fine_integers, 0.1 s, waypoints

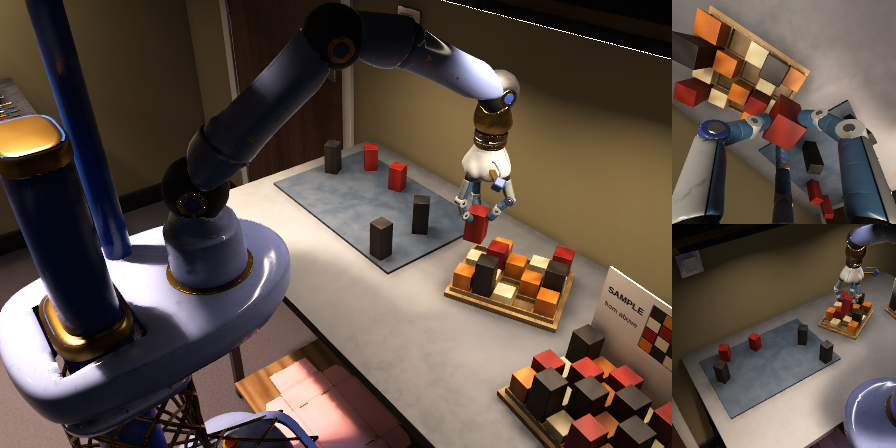R 551 -212 186, 0 1 -100, -40 92 1, 37, tips 0 -25 145, 24 12 146, -24 12 146. Base. Camera -239 -808 817, 49 67 -57, 80 -60 -2
55135,-21201,18630,6420,-30747,-127,3658,0,-2450,14484,2436,1191,14602,-2440,1215,14584,0,0,0

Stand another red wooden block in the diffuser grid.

55731,-26556,19274,6799,-30660,-71,2177,0,-1796,14244,1032,576,14038,-951,693,13987,0,23,2
